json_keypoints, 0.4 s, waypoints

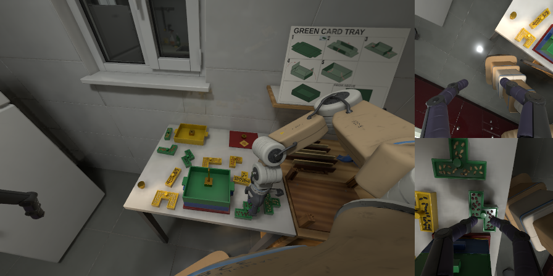R 237 -302 867, 0 1 -100, -84 55 1, 22, tips 0 -20 146, 0 19 147. L 340 265 1166, 0 0 -100, 0 -100 0, 59, tips 0 38 146, 0 -38 146. Base. Head -26 43. Camera 91 -36 1477, 66 -32 -68, -44 -90 0
{"right": {"points": [237.1, -303.2, 987.3, 254.5, -313.8, 867.1, 219.3, -290.7, 867.4], "thumb": [0.0, -19.6, 145.8], "index": [0.0, 19.1, 146.6]}, "left": {"points": [340.5, 264.3, 1285.6, 340.2, 224.9, 1165.5, 340.2, 304.2, 1165.7], "thumb": [0.0, 38.5, 145.7], "index": [0.0, -37.5, 146.4]}, "base": [0.0, 0.0, 0.000], "head": [-0.450, 0.750]}

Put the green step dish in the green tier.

{"right": {"points": [238.1, -301.8, 958.4, 256.0, -313.8, 838.4, 220.3, -290.5, 838.3], "thumb": [0.0, -19.8, 145.9], "index": [0.0, 19.6, 146.2]}, "left": {"points": [340.5, 264.2, 1285.6, 340.2, 224.8, 1165.6, 340.2, 303.9, 1165.6], "thumb": [0.0, 38.7, 145.8], "index": [0.0, -37.6, 146.5]}, "base": [-0.1, 0.0, 0.000]}
